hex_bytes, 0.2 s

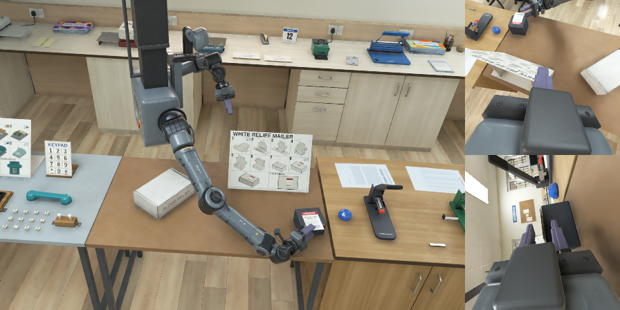R 407 1368 1304, 73 0 68, 0 100 0, 35. L 34 1068 1804, 31 62 -72, -95 22 -22, 0. Base. Camera 1442, 2 59 80, 100 -4 0

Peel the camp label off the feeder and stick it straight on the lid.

7FE8007FA800800800FFF800800800800800800FFF800800800
